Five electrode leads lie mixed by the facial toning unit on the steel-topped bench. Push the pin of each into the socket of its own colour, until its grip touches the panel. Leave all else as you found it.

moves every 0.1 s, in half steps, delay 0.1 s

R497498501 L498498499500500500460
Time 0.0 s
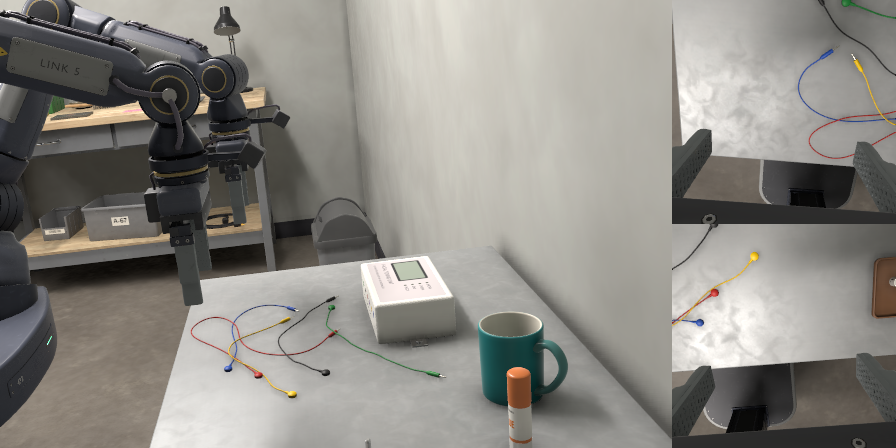C516 R451577465500600500508500400110e380490449 L451582564500600500508500400110e380495583

L511506497501492498460
L531516494501482498460
L547524489502474496460
L557532488502470496460
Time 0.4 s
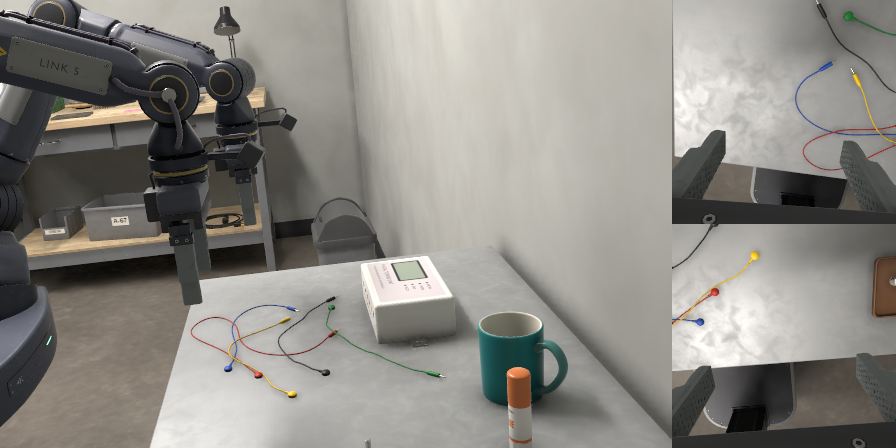C516 R451577465500600500508500400110e380490449 L458585563501600501520501402074e386498580

L558536486500468496460
L557540488501466494460
L554544489503468495468
L551546490502468496500
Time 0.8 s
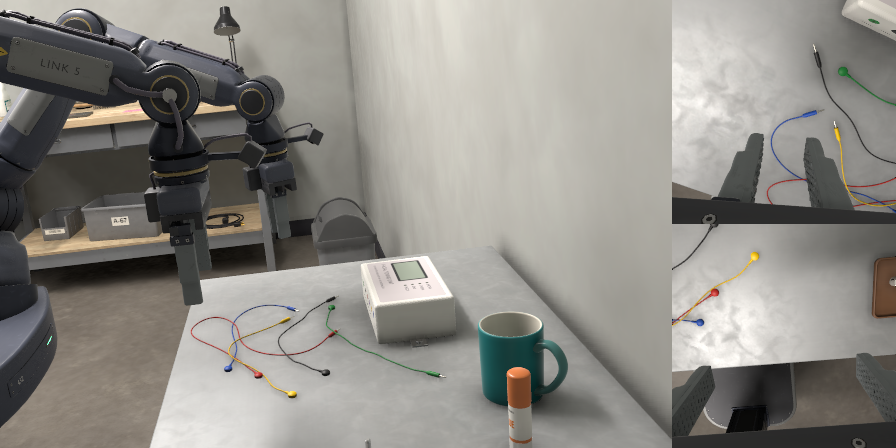C516 R451577465500600500508500400110e379490449 L470594560503600503543501410017e397506574

L550550489500466496500
L549550490501468494500
L544546490503470495500
L536538493503472495500
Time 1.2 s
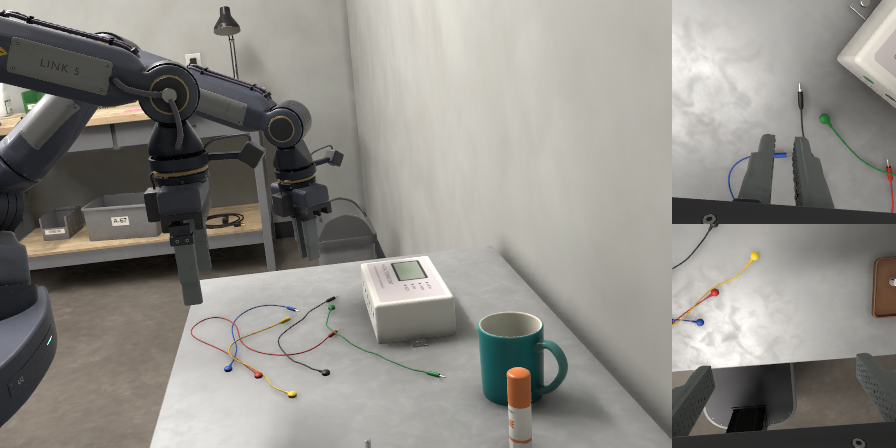C516 R451577465500600500508500400110e379490449 L481605558505600505564501423013e407516567

L522526494502480496500
hold
hold
hold
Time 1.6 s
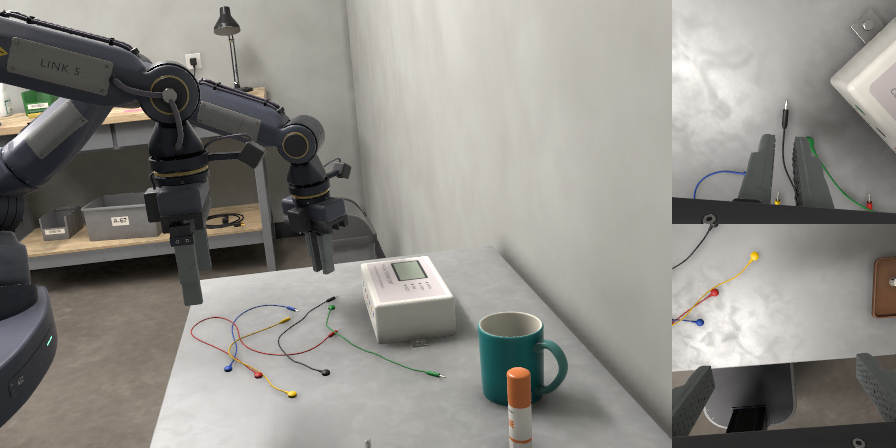C516 R451577465500600500508500400110e379490449 L484608557506600507571501429013e409519565

L499498502498500499500
L499506502
L501530503500498500500
L504554502
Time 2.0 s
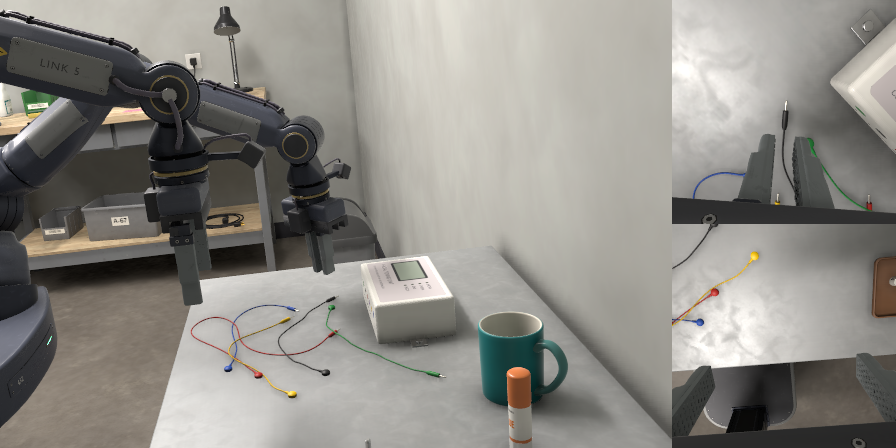C516 R451577465500600500508500400110e379490449 L484611557506600506571500430013e410521565

L504560502
L499550502
L496534503
L497516501
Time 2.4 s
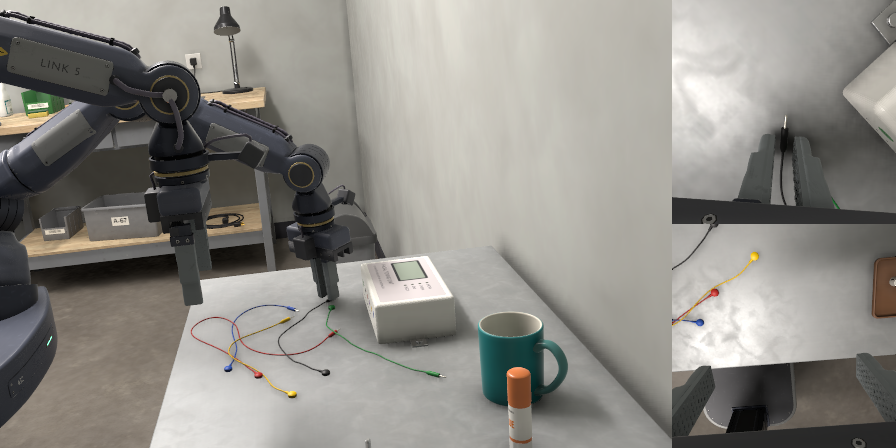C516 R451577465500600500508500400110e379490449 L485622557506600506571500430013e413526565

L498506499
hold
L498500499500498500487
hold
hold
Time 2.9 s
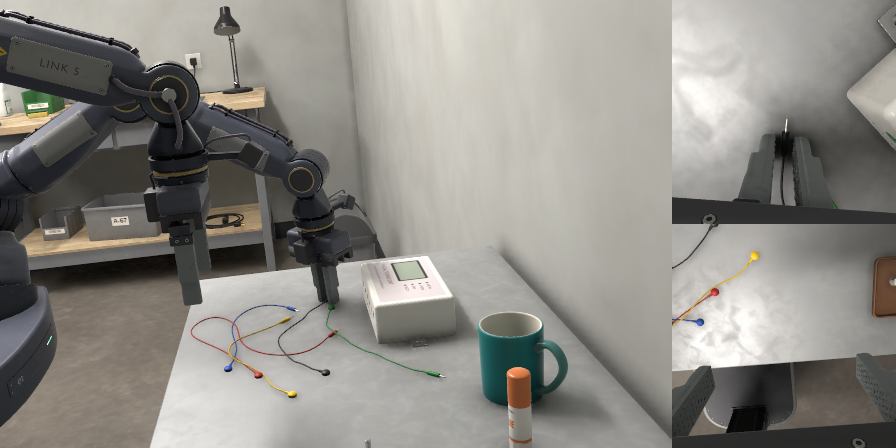C516 R451577465500600500508500400110e379490449 L485623557506600506572500430013e413526564

hold
hold
hold
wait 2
L497490501500506500500
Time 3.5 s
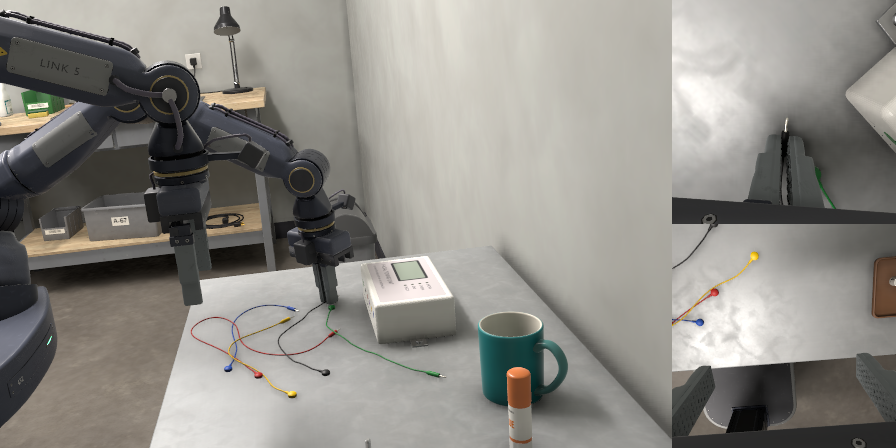C516 R451577465500600500508500400110e379490449 L485623557506600506572500430005e413526564

L498478499500514500500
L500462496500524500500
L503456490500534500500
L509462480500538500500
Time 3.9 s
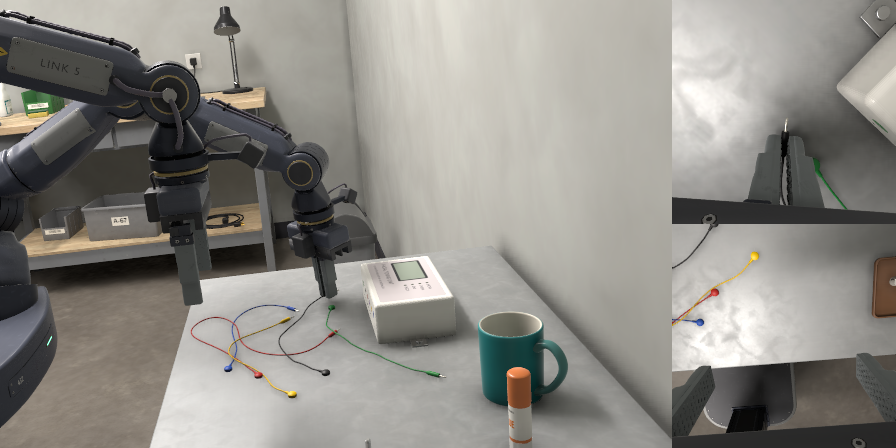C516 R451577465500600500508500400110e379490449 L485617557507600506562500421005e412523566

L515476469500538500500
L517488461500540500500
L518496460498540499500
L520500463498538499500
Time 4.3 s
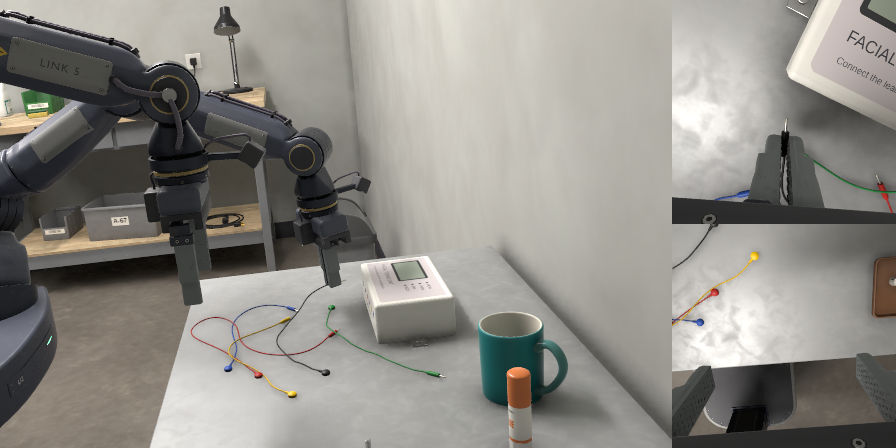C516 R451577465500600500508500400110e379490449 L489613549508600503536500407005e413526564

L519502469501536498500
L516502479501530498500
L514504492500522500500
hold
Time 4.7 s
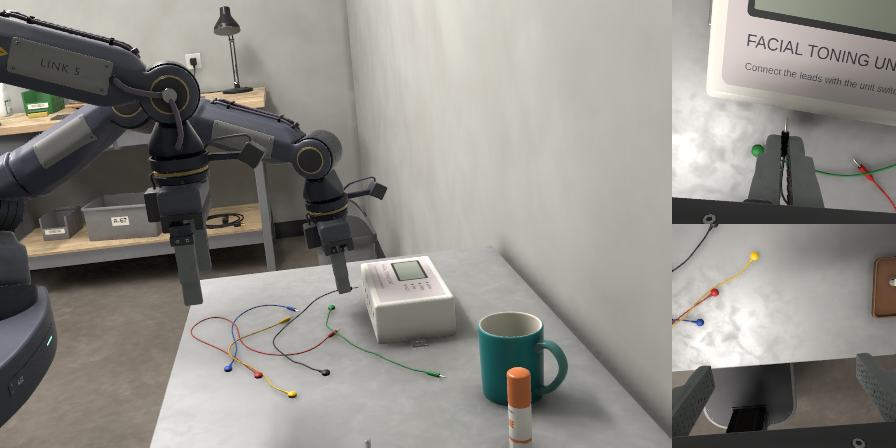C516 R451577465500600500508500400110e379490449 L493614544509600501512500401005e416532562

L502500501498504499500
hold
L497498501
hold
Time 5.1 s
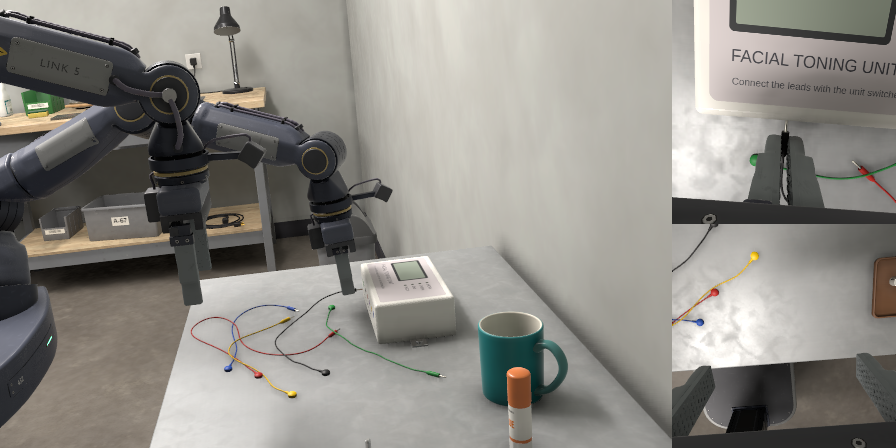C516 R451577465500600500508500400110e379490449 L494614544509600500508499400005e416532562

L499498502
L502498501501500498500
L505498503
L508498502
L511498501
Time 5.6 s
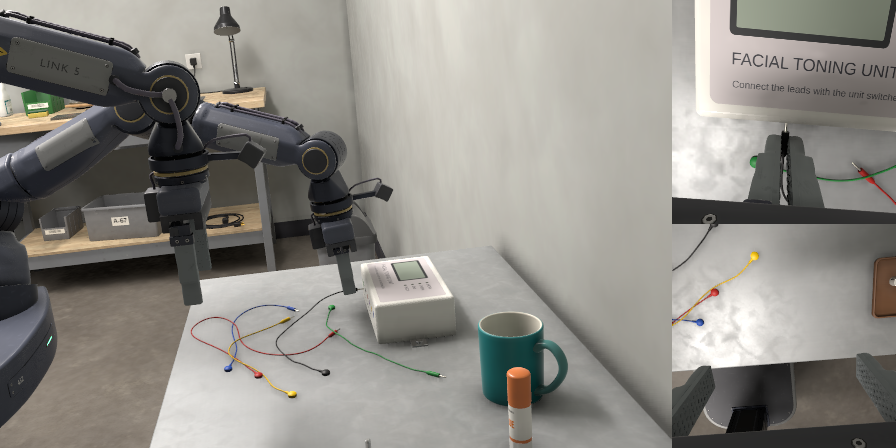C516 R451577465500600500508500400110e379490449 L495614544509600501508500400005e417533562

L514498503
L515498502
L515498502
R500500500 L514498503
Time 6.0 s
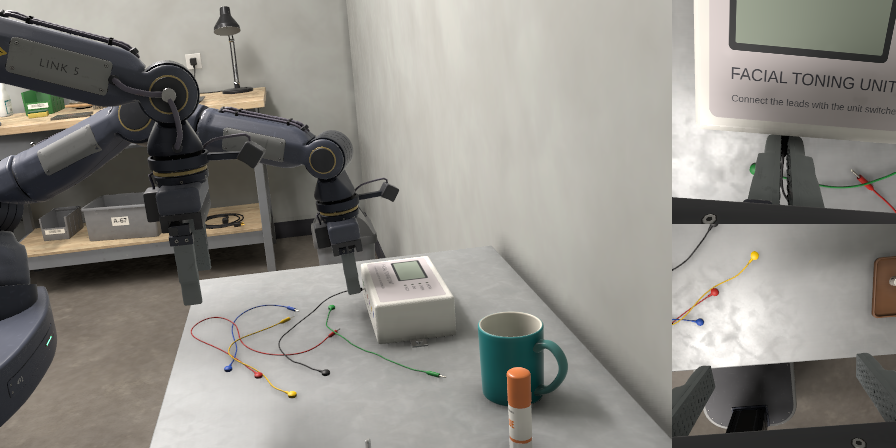C516 R451577465500600500508500400110e380490449 L497614544508600501508500400005e418537561

L508498502
L499498502
L497498501
L496498500
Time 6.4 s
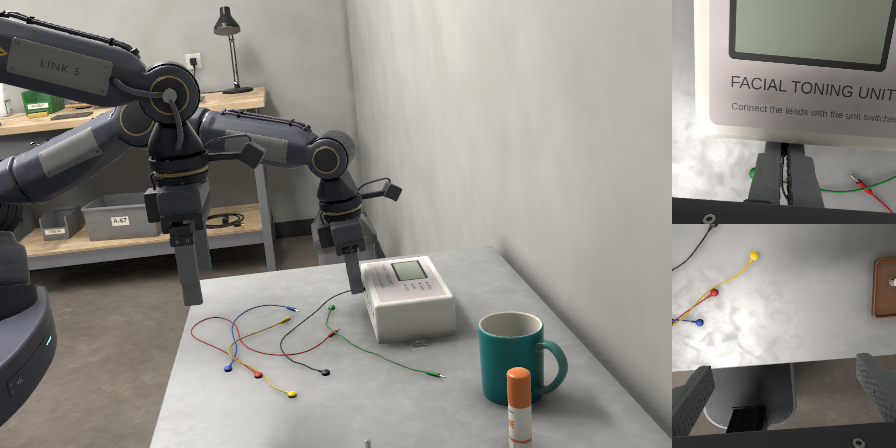C516 R451577465500600500508500400110e380490449 L498614544509600501508500400005e418537561

hold
hold
L496496500500500500510
hold
hold
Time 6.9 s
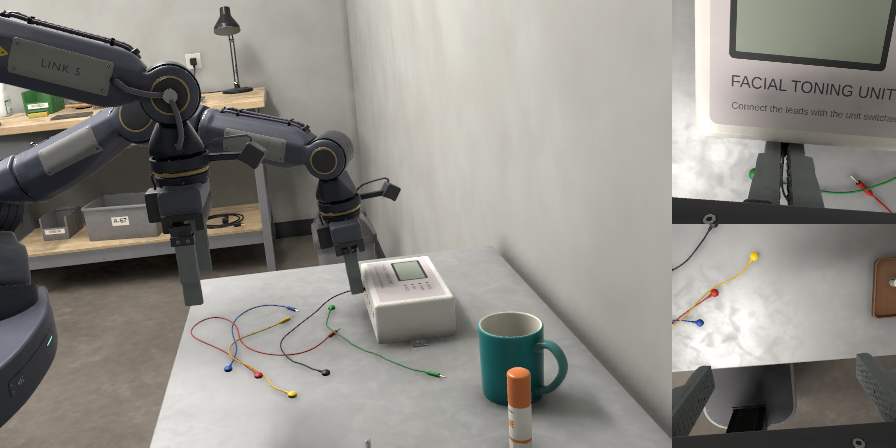C516 R451577465500600500508500400110e379490449 L498614544510600501508500400005e418536561

hold
L497498501
hold
L499496502
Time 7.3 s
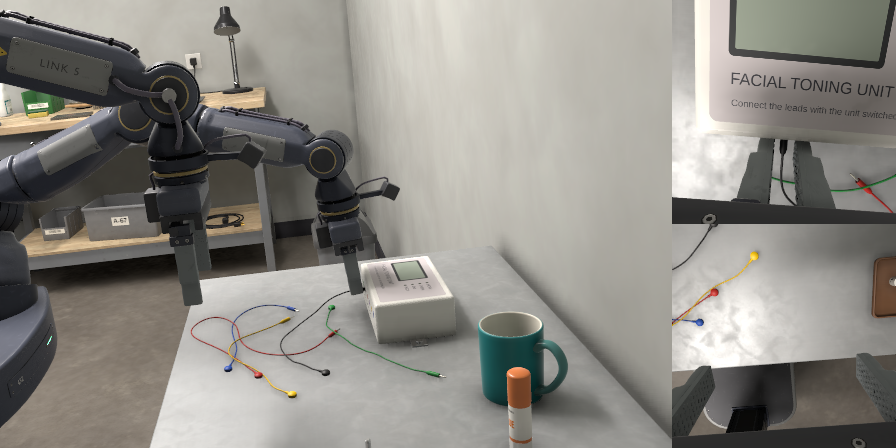C516 R451577465500600500508500400110e379490449 L497614544510600501508500400015e418536561

L495484502
L491472500500498500500
L490476490500488500500
L487490479500476500500
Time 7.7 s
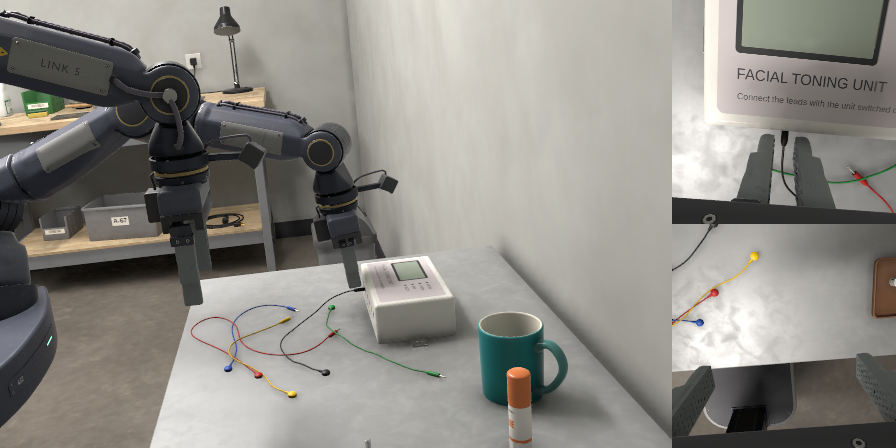C516 R451577465500600500508500400110e380490449 L496610543509600501512500401015e417533561

L484496471500468500500
L483496468500466500500
L483498468500464500500
L483500468500464500500
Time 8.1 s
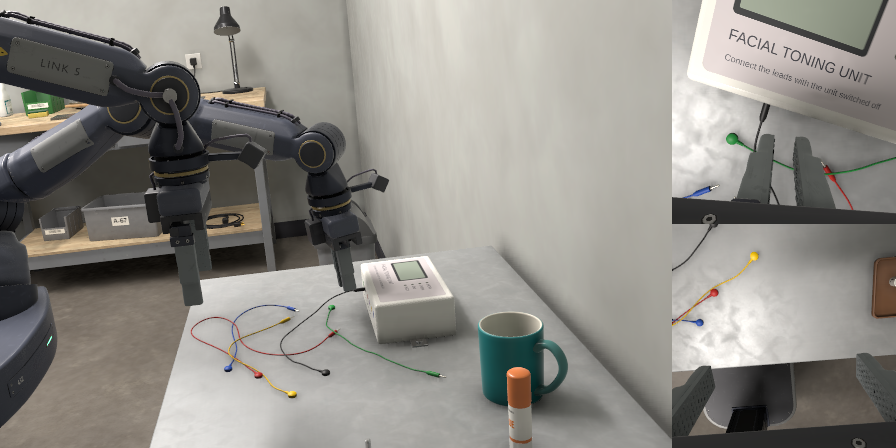C516 R451577465500600500508500400110e380490449 L493610536509600504537500407015e415531555

L483500468500466500500
L482498467500466500500
L481498469500464500500
L482498467500464500500
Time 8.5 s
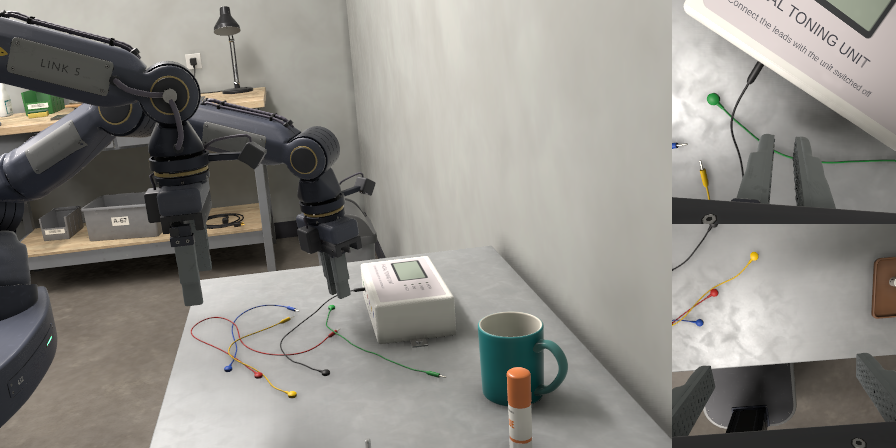C516 R451577465500600500508500400110e380490449 L490610529507600506560500420015e414530550

L482498467499464502500
L483498468500466500500
L486500472500468500500
L488498480498472499500
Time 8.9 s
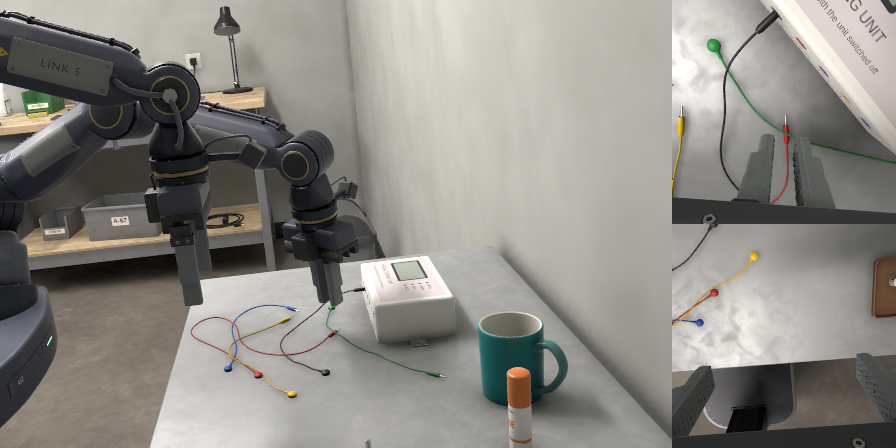C516 R451577465500600500508500400110e380490449 L487610522505600508579501438015e413530544

L492498489498484499500
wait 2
L497498501500500500500
hold
L496502500
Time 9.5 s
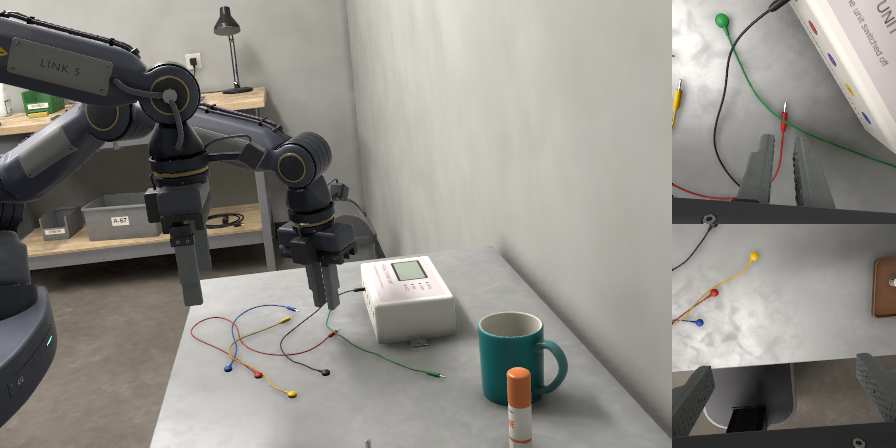C516 R451577465500600500508500400110e380490449 L486610520505600507583500444015e412530543

L491524491
L486546481
L488554484
L492548493500498500500
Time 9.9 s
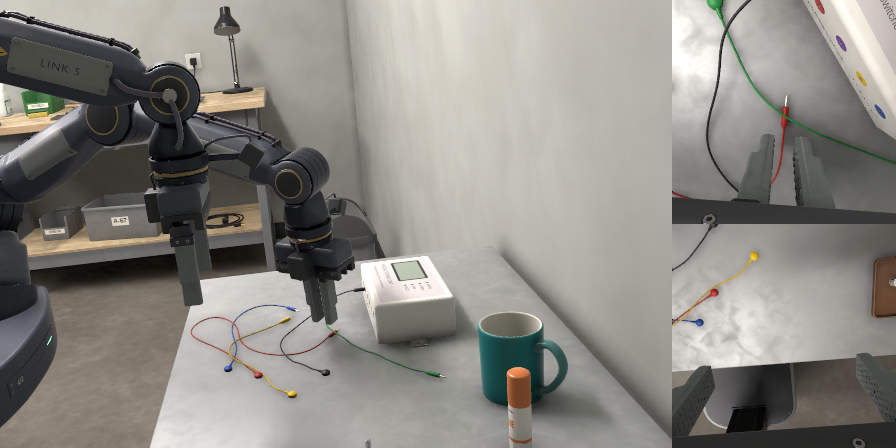C516 R451577465500600500508500400110e380490449 L484618517505600508583500444015e413532541

L497532501
L498514504
L502504508
L506500515
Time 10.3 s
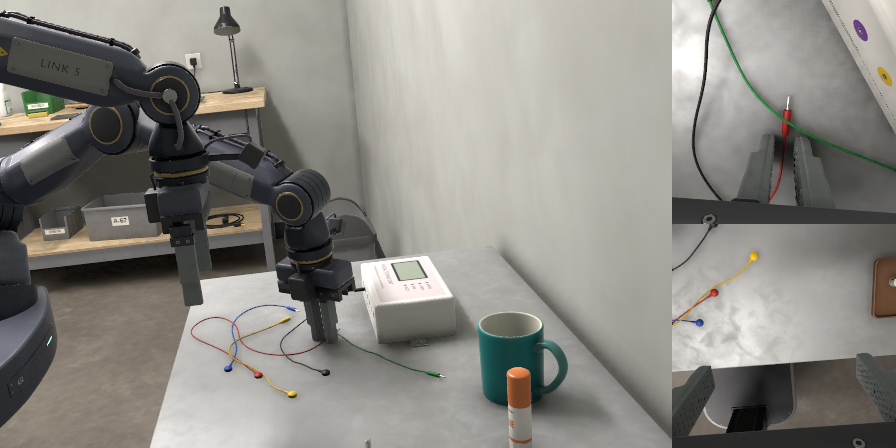C516 R451577465500600500508500400110e380490449 L484623518505600508583500445014e414535541

L510500519
L509502516
L505502512
L502502508500500500485
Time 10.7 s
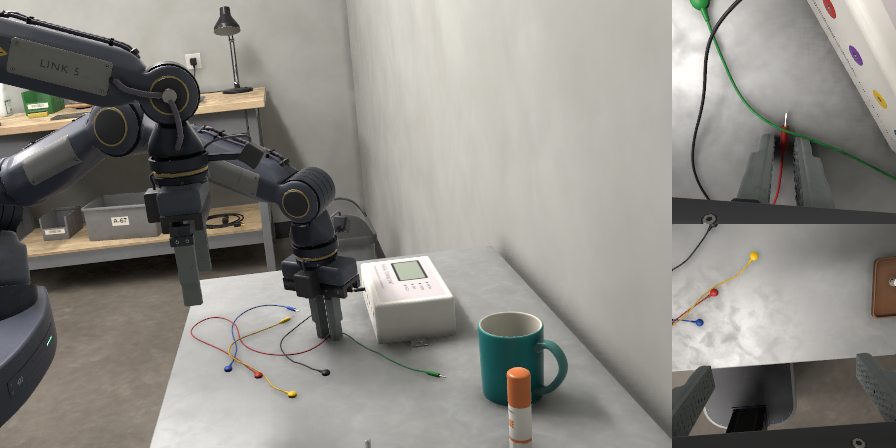C516 R451577465500600500508500400110e380490449 L486623520505600507583500445014e415536542

hold
hold
hold
hold
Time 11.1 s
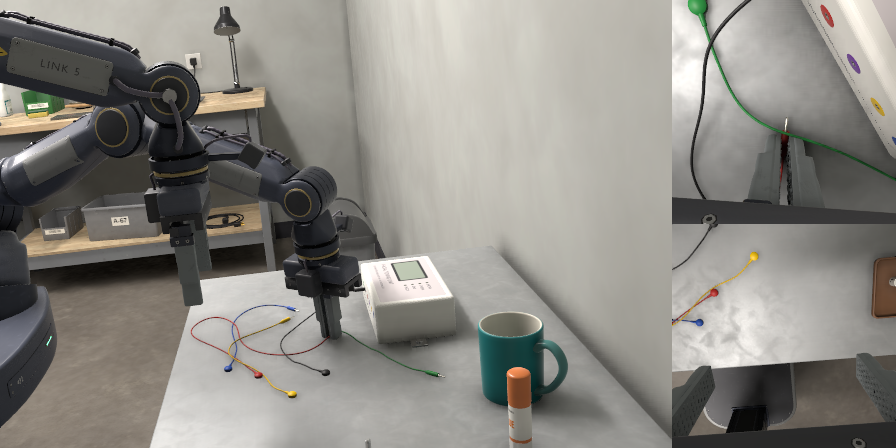C516 R451577465500600500508500400110e380490449 L487623521505600507583500445005e415536542

hold
hold
hold
L496500503
L496498500
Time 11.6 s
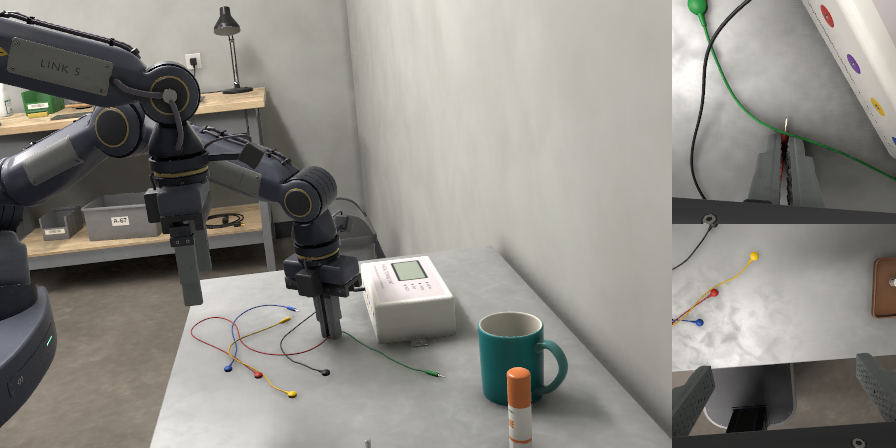C516 R451577465500600500508500400110e380490449 L487623521505600507583500445005e415536542

L490496490494500503500
L482496479488500509500
L480496475485500510500
L481496476486500508500
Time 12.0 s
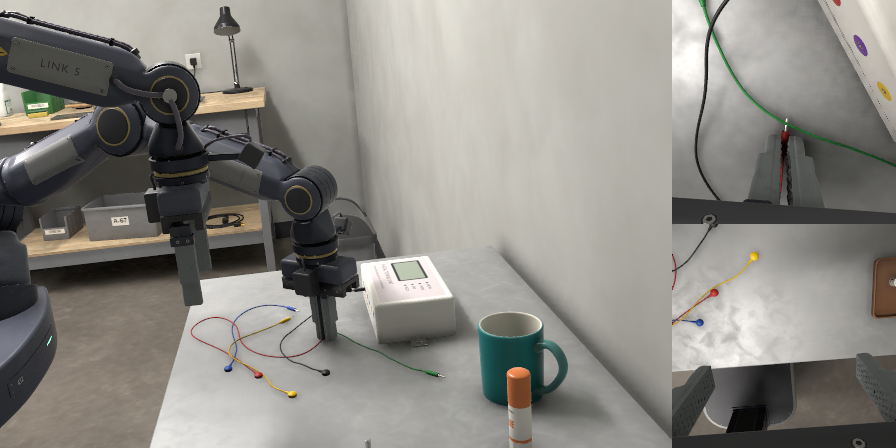C516 R451577465500600500508500400110e380490449 L484622517500600500584500445005e415536544

L486496483490500506500
hold
hold
hold
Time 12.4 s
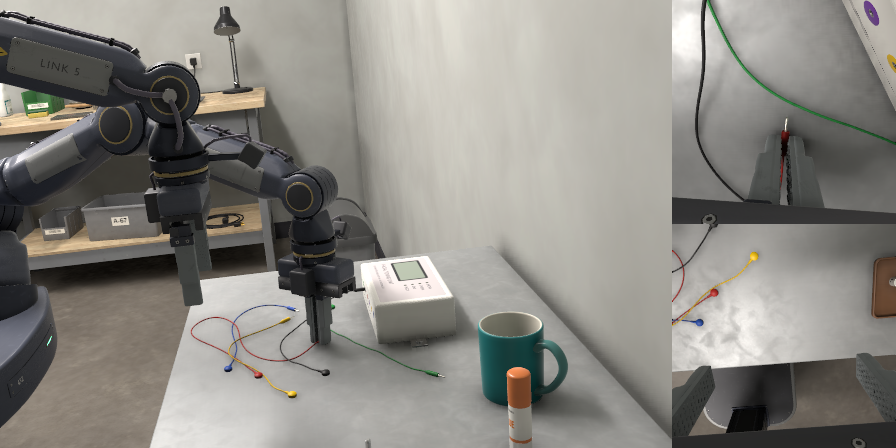C516 R451577465500600500508500400110e380490449 L482622515497600496584500445005e416536545

hold
hold
L496498503
hold
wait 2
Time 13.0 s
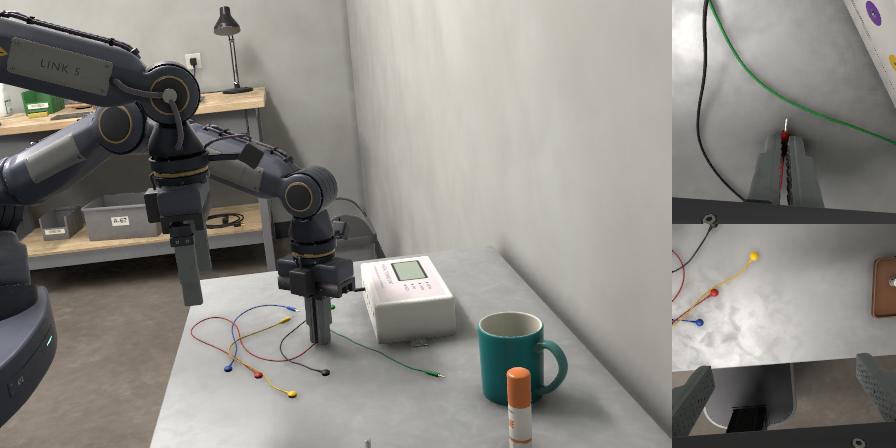C516 R451577465500600500508500400110e380490449 L482622515497600496584500445005e416536545

L498486504501506498500
L498474504502512496500
L500460504503522495500
L501456507503530495500
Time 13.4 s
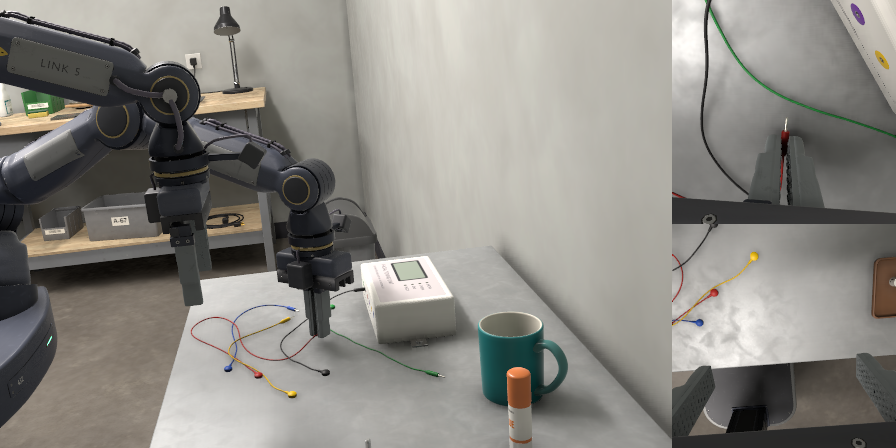C516 R451577465500600500508500400110e380490449 L482617516499600497578499437005e414533545

L505458516504534493500
L510464528505534491500
L515476538505534491500
L517490544504534493500
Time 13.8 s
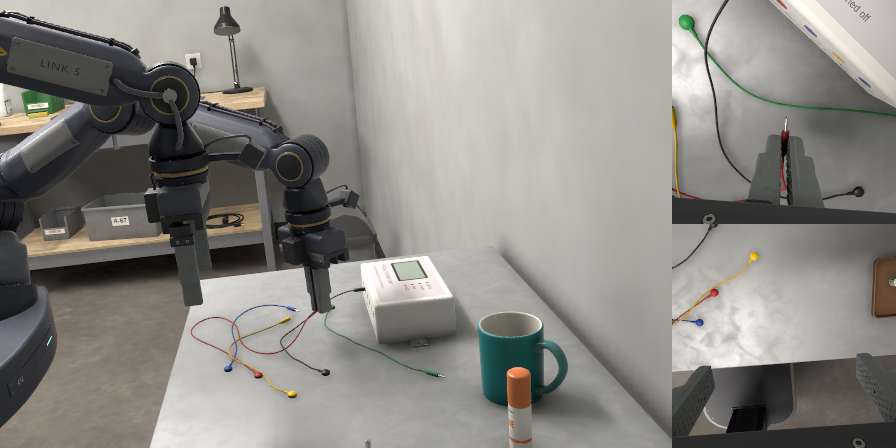C516 R451577465500600500508500400110e380490449 L485610521504600500559498419005e413528548

L518498546504534493500
L520500547505534491500
L520498547505534491500
L521500546505534491500e506504535
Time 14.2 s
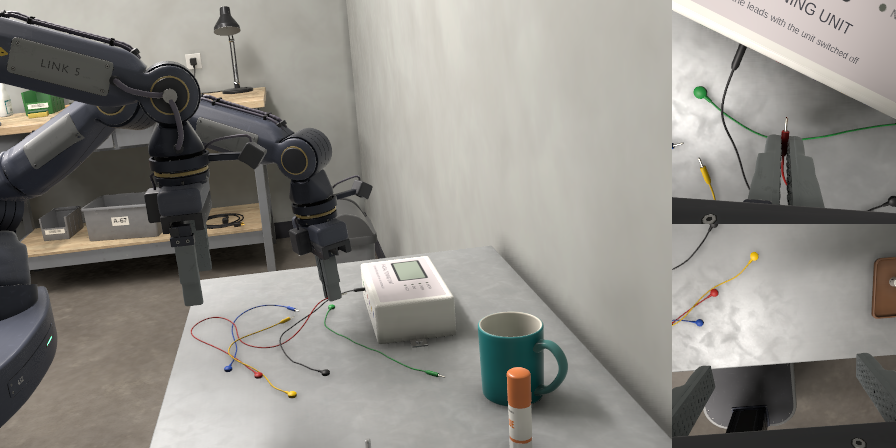C516 R451577465500600500508500400110e380490449 L489610531510599502536498407005e413526554

L520508538505534491500
L519516529504534493500
L513516514503526495500
L509514505503518495500
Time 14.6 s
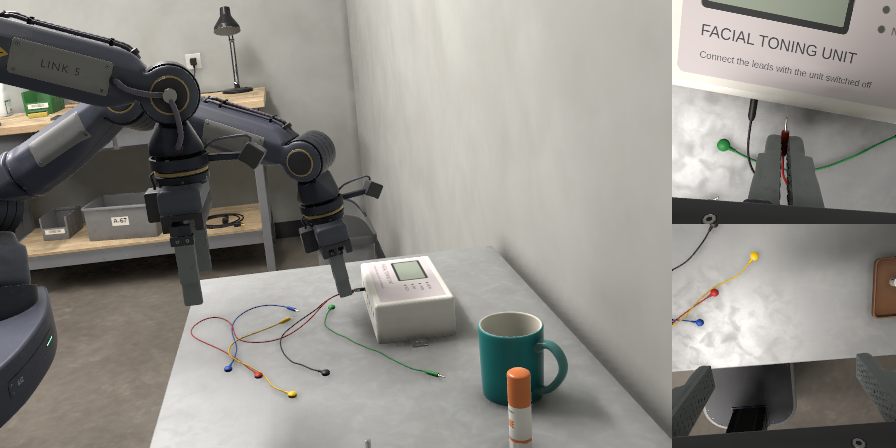C516 R451577465500600500508500400110e379490449 L494613537516599501513499401005e414528560

L504508502502510496500
hold
hold
hold
L498498499501500507500
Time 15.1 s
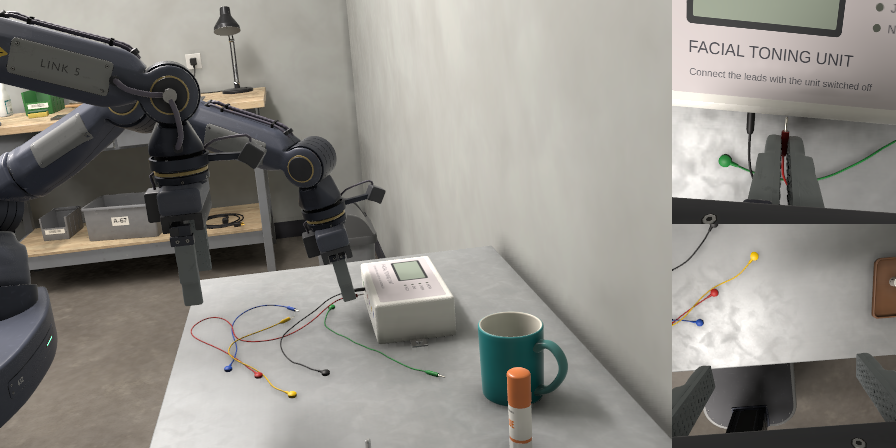C516 R451577465500600500508500400110e379490449 L494614537517599502509500400005e414529560

L498498499499500513500
L500500500
L504498502
L506496501500500500500
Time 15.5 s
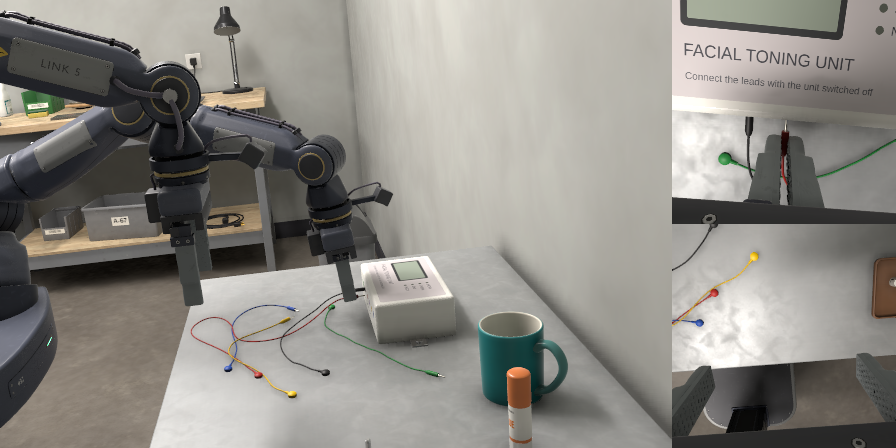C516 R451577465500600500508500400110e379490449 L495614537511599501509500400005e416533559

L506498501
L509500500
L512498502
L514498503
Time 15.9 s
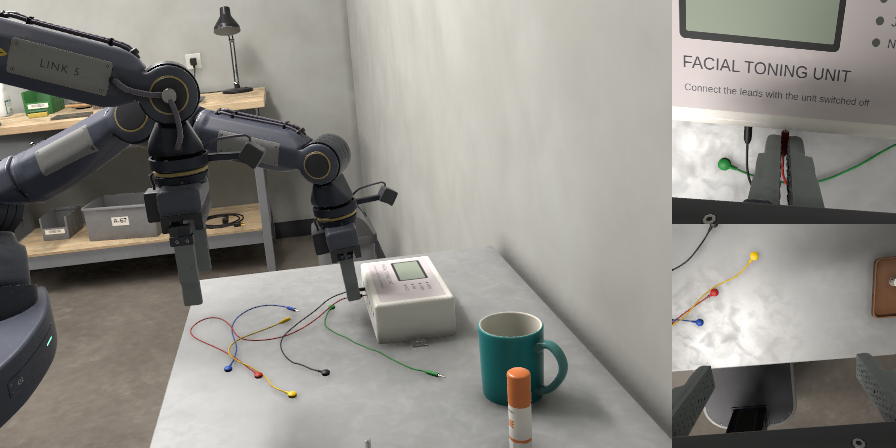C516 R451577465500600500508500400110e379490449 L497614537510599501509501400005e418537558

L514498503
L514498503
L510498503
L499498502
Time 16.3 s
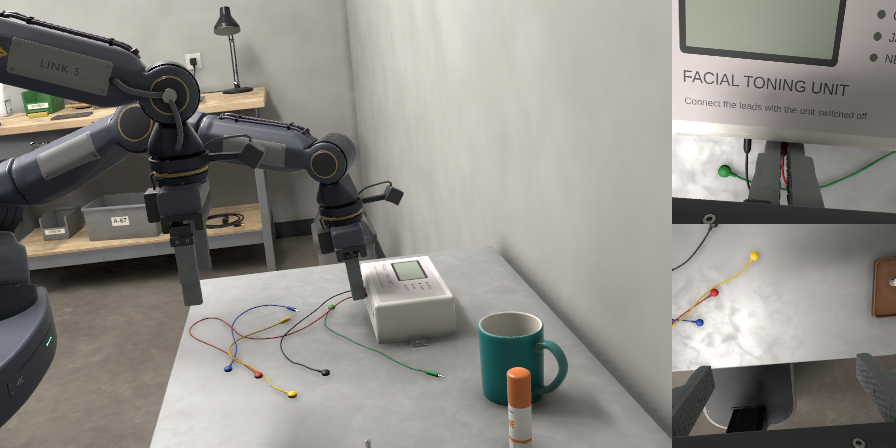C516 R451577465500600500508500400110e380490449 L498614537509600501508501400005e419539557

L496498503
R497498501 L495498502
hold
hold
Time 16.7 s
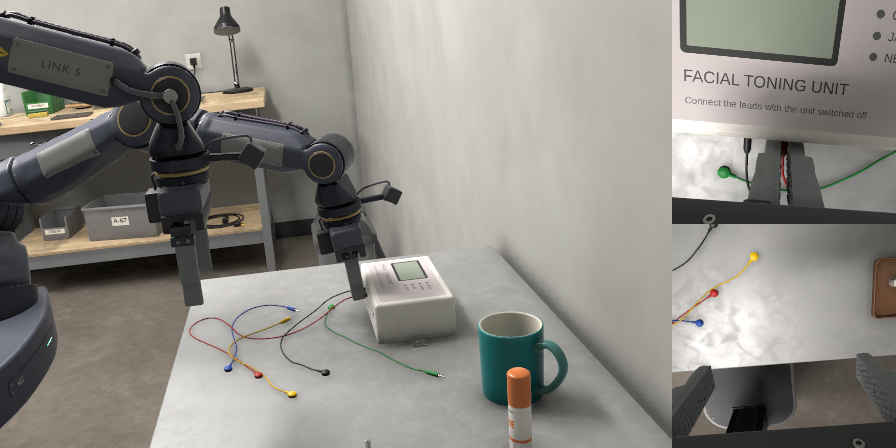C516 R451577465500600500508500400110e379490449 L498614537511599501508500400005e418537557

L495498502500500500510
hold
hold
hold
L497494501
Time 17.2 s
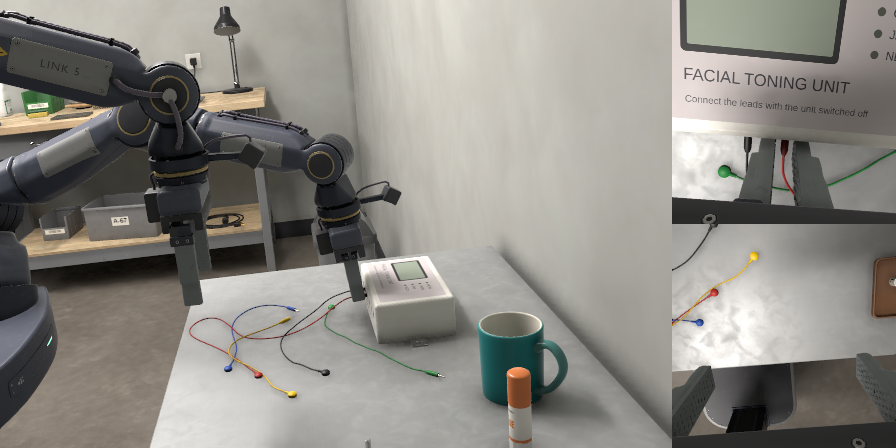C516 R451577465500600500508500400110e379490449 L498614537511599501508500400015e418537558

L496484500
L491472500500498500500
L478476499500490500500
L463488500501478498500
